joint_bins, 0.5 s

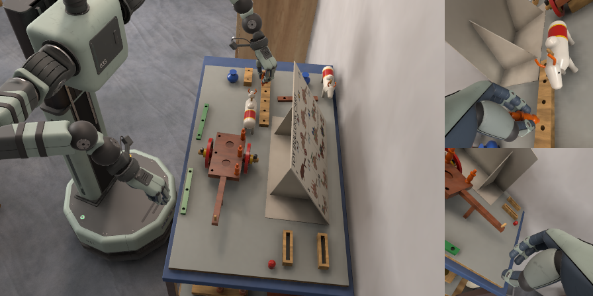R joints 149 77 33 125 51 16 -55, 469 -333 184, 8 0 -100, 99 8 8, 18, tips 13 24 105, 19 55 106, 5 54 106, -9 33 55. L joints 131 30 -7 99 -17 -5 -53, 539 314 99, 0 0 -100, -89 46 1, 8, tips 12 -26 105, 20 -47 105, 6 -48 106, -8 -35 51. Torso joints 736. Base. Camera 859 -834 1171, -24 58 -78, 92 40 2

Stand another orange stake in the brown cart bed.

127 127 128 127 127 128 128 57 128 128 128 128 128 128 128 128 128 128 128 128 177 104 141 186 145 136 138 0 128 128 128 128 128 128 128 128 128 128 128 128 128 128 128 128
